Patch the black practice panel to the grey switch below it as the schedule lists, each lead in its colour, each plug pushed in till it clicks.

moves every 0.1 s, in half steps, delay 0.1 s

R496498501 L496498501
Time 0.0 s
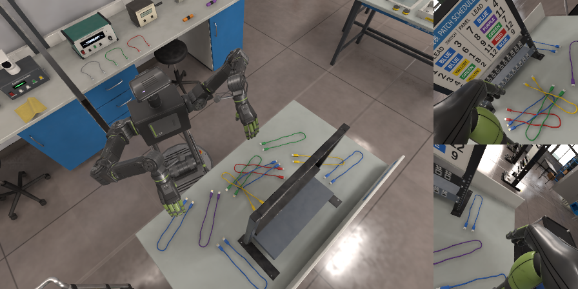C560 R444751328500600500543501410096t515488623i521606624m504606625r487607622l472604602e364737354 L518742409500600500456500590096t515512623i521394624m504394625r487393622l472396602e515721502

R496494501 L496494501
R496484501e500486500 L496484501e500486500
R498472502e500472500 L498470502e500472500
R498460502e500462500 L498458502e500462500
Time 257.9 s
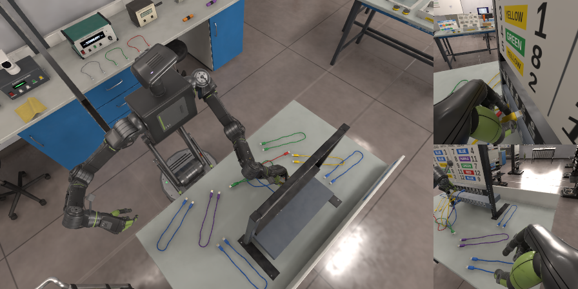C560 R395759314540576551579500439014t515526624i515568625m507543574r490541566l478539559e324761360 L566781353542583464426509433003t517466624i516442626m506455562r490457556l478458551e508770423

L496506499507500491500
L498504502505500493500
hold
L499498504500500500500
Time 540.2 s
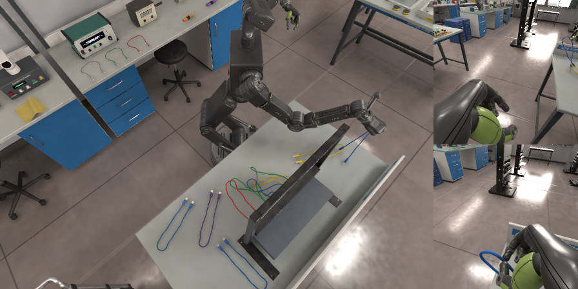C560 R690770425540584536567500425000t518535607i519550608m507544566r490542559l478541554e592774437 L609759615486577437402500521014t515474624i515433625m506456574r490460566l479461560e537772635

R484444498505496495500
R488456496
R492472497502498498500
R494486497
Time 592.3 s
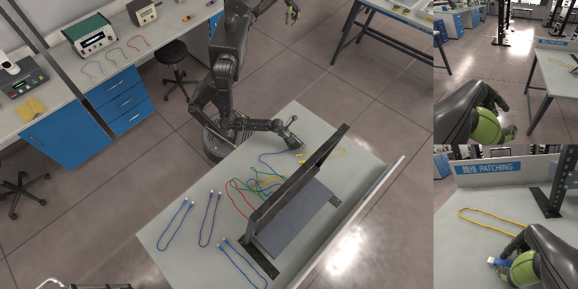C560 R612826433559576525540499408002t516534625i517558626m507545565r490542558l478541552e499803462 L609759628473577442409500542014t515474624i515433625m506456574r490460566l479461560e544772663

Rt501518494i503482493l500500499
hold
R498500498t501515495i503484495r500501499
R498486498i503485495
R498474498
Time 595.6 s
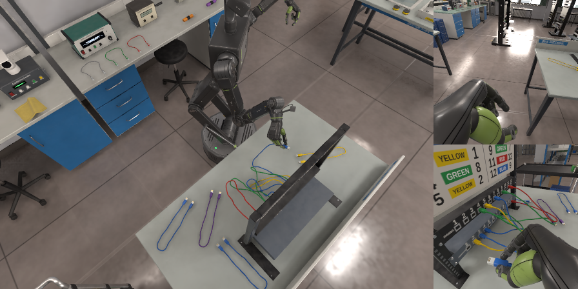C560 R573777400549577458435501424002t515535625i516558626m507545563r490543556l478542551e526798465 L609759628473577442409500542014t515474624i515433625m506456574r490460566l479461560e544772663

R527492429498518502500e542468474
R533506440498510500500t502513496i502487496e528474476
R538516449t501513496e521480483
R539520455e519482485
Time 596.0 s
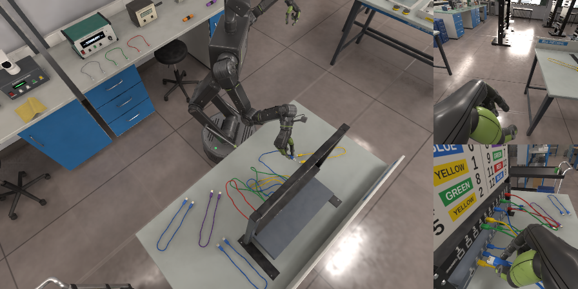C560 R579777385543577453426500432002t516534625i516558626m507545563r490543556l478542551e534792460 L609759628473577442409500542014t515474624i515433625m506456574r490460566l479461560e544772663

R537516457t501512497i502488496
R529514468t501511497i502489496
R517508478t501510497i502490496
R508504489t500509497i501491497
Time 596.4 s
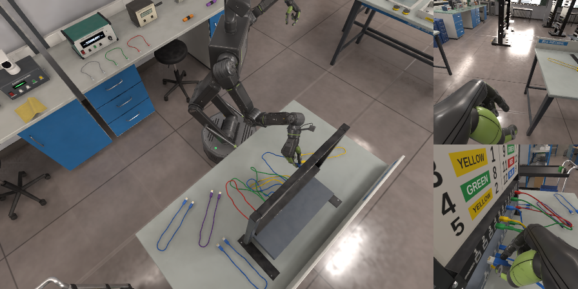C560 R587780377543577453426500432003t516534625i516558626m507545563r490543556l478542551e537789457 L609759627473577442409500542014t515474624i515433625m506456574r490460566l479461560e544772663

Ri501490497m500500501r500500501l501500501
Rt501513496i502487496
Rt502517495i503483494
Rm500500499r500501499
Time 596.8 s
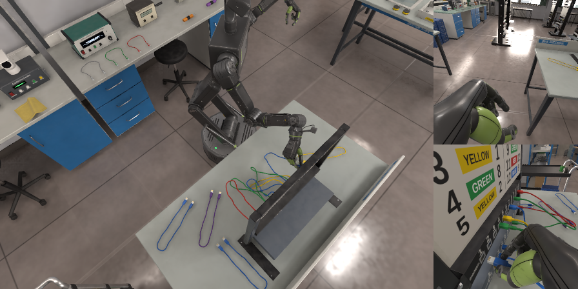C560 R587780376544576452426500432002t516534625i516558626m507545564r490542557l479542552e537789457 L609759628473577442409500542014t515474624i515433625m506456574r490460566l479461560e544772663

Rt502515495i503484494l500500499
Rt501514495i502485494
Rt501512496i502487495
Ri502488496
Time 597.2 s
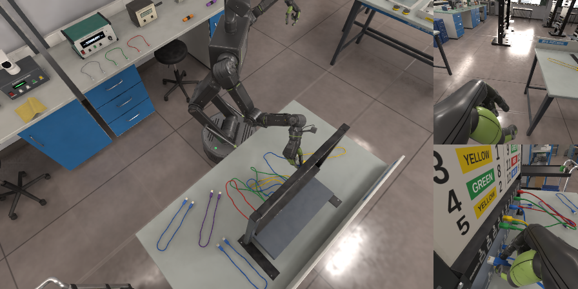C560 R587780376544576452427500432002t516534625i516558626m507545563r490543556l478542551e537789457 L609759628473577442409500542014t515474624i515433625m506456574r490460566l479461560e544772663

Rt501515495i502485495
Rt501518494i503482494
Ri503482493
Rt501516495i503483494
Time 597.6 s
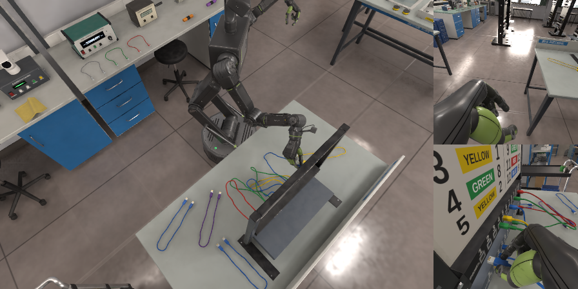C560 R587780376544576453427500432002t515534625i516558626m507545563r490543556l478542551e537789457 L609759628473577442409500542014t515474624i515433625m506456574r490460566l479461560e544772663

Rt502515495i503485494
Rt501514496i502486495
Rt501513496i502487495
hold
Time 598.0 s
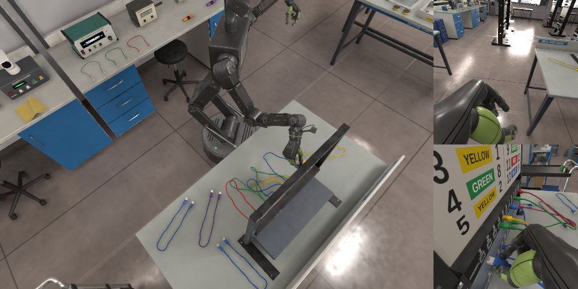C560 R587780376544576453427500432002t515534625i516558626m507545563r490543556l478542551e537789457 L609759628473577442409500542014t515474624i515433625m506456574r490460566l479461560e544772663

hold
Rt501514495i502486495
Rt502516495i503485495
hold
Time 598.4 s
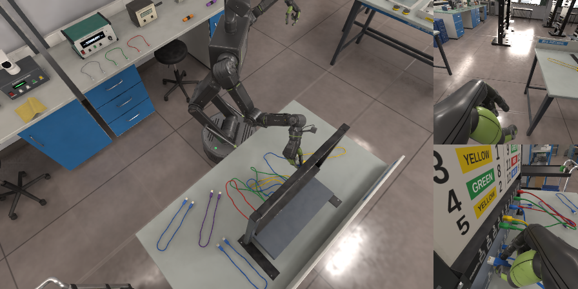C560 R587780376544576453427500432002t515534625i516558626m507545563r490543556l478542551e537789457 L609759628473577442409500542014t515474624i515433625m506456574r490460566l479461560e544772663

Rt502517494i503483493
Rt501516495i502483494
Rt502515495i502484494
hold
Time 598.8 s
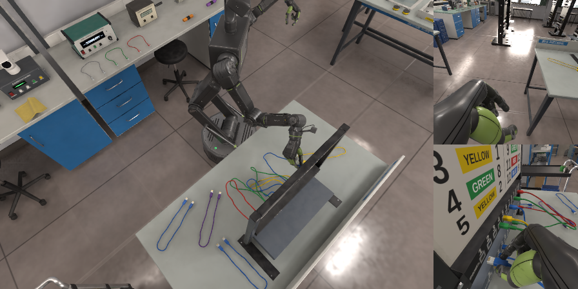C560 R587780376544576453427500432002t515535625i516558626m507545563r490543556l478542551e537789457 L609759628473577442409500542014t515474624i515433625m506456574r490460566l479461560e544772663

hold
R500496498504500503500t501514495
R503494492507500507500i502485494
R506492489507500507500
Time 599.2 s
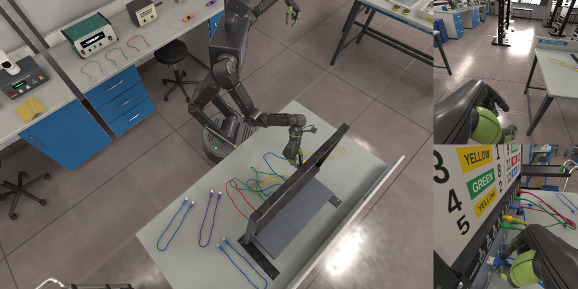C560 R588780376543578454427500432002t515534624i517558626m507545563r490543556l478542551e539787456 L609759628473577442409500542014t515474624i515433625m506456574r490460566l479461560e544772663

R505496491t502516495i502484494
R503496494502500500500t502519494i502482493
Ri503482493
R498498498
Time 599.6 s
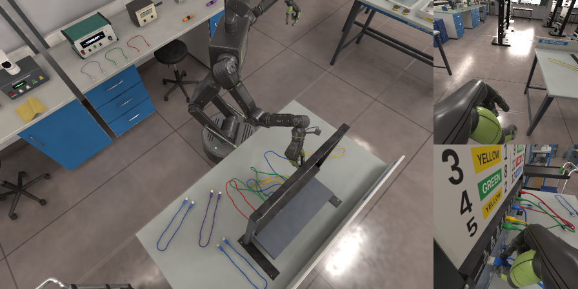C560 R589779374541580456426500432002t515534624i516558626m507545563r490543556l478542551e540785455 L609759627473577442409500542014t515474624i515433625m506456574r490460566l479461560e544772663

hold
Rt502518494
hold
hold
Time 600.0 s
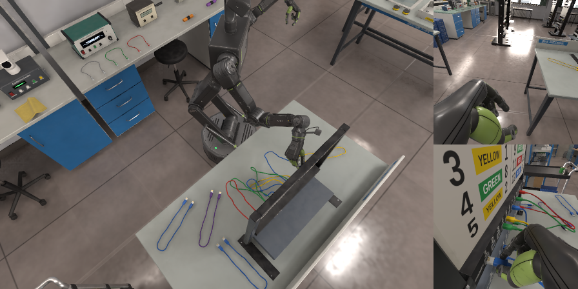C560 R589780374541580456426500432002t515535625i517558626m507545563r490543556l478542551e540785455 L609759628473577442409500542014t515474624i515433625m506456574r490460566l479461560e544772663

Rt502516494i501483493
hold
Ri502483494
Rt503518494i503483494
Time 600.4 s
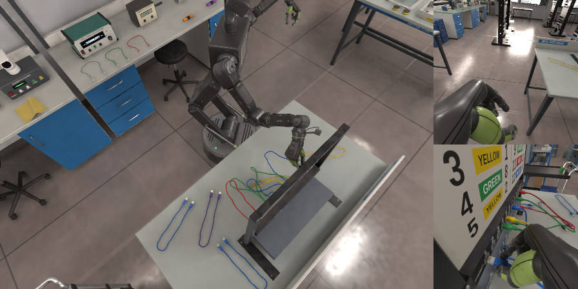C560 R589780374541580456426500432002t515534624i516558626m507545563r490543556l478542551e540785455 L609759628473577442409500542014t515474624i515433625m506456574r490460566l479461560e544772663

Rt503519494i503482493
hold
Rt502518494
Rt502517494i503482493
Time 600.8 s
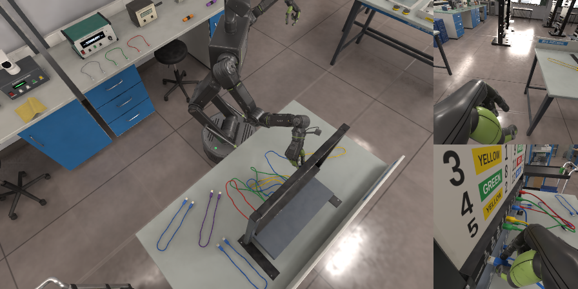C560 R589780374541580456426500432002t516535625i516558626m507545563r490543556l478542551e540785455 L609759628473577442409500542014t515474624i515433625m506456574r490460566l479461560e544772663

hold
Rt502516495i503484494
Rt502515495
R496498497
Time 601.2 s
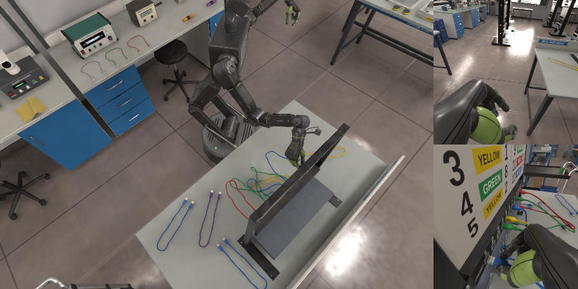C560 R589780374541580456426500432002t516534625i516558626m507545563r490543556l478542551e540785455 L609759628473577442409500542014t515474624i515433625m506456574r490460566l479461560e544772663

R495498495i502485494
R495500495
Rt501515495
Rt501517494i503483494
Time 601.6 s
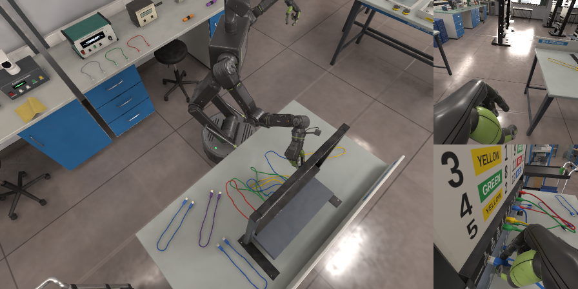C560 R589780374541580456427500432002t516534625i516558626m507545563r490543556l478542551e540785455 L609759628473577442409500542014t515474624i515433625m506456574r490460566l479461560e544772663

Rt501518494i503481493
Rt502519494
Rt502518494
Rt502517494i503482493
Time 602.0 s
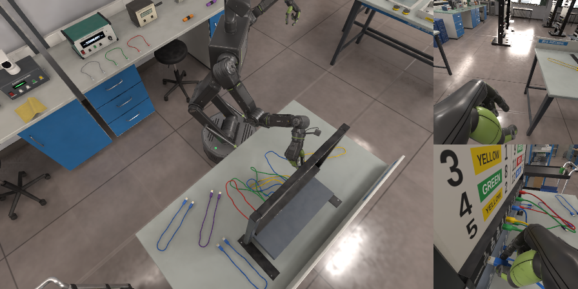C560 R589780374541580456426500432002t515535625i516558626m507545563r490543556l478542551e540785455 L609759628473577442409500542014t515474624i515433625m506456574r490460566l479461560e544772663

Rt502515495i503484494
Rt502514495i503485494
Rt502513496i503485495
Ri502486495
Rt501517494i502484494
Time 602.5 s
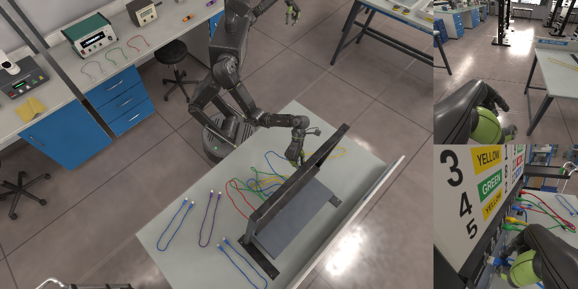C560 R589780374541580456426500432002t516534625i517558626m507545563r490543556l478542551e540785455 L609759628473577442409500542014t515474624i515433625m506456574r490460566l479461560e544772663

hold
Rt502516495
hold
hold
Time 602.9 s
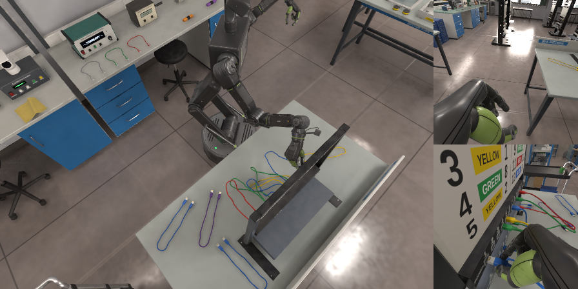C560 R589780374541580456426500432002t516534625i516558626m507545563r490543556l478542551e540785455 L609759628473577442409500542014t515474624i515433625m506456574r490460566l479461560e544772663

hold
R500500500
R502500498
R503498496
R503498494
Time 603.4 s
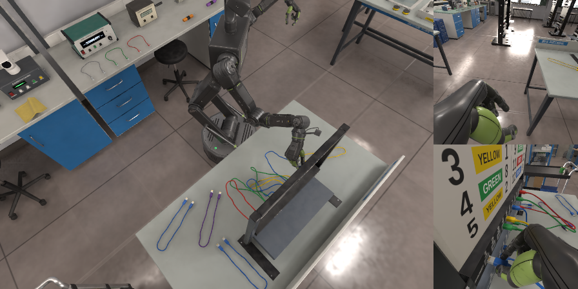C560 R589780374541580456427500432002t516534625i516558626m507545563r490543556l478542551e540785454 L609759628473577442409500542014t515474624i515433625m506456574r490460566l479461560e544772663

R503500494
R501500494t501515495
hold
hold
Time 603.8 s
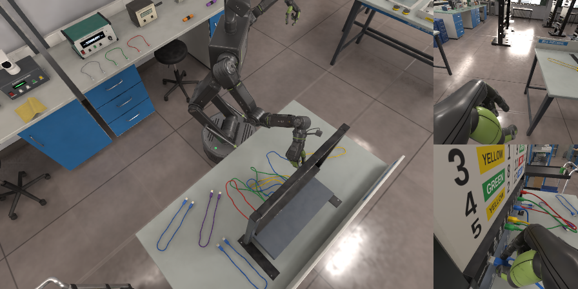C560 R590780373540580456426500432002t515534625i516558626m507545563r490543556l478542551e541784454 L609759628473577442409500542014t515474624i515433625m506456574r490460566l479461560e544772663

hold
hold
hold
R503500496
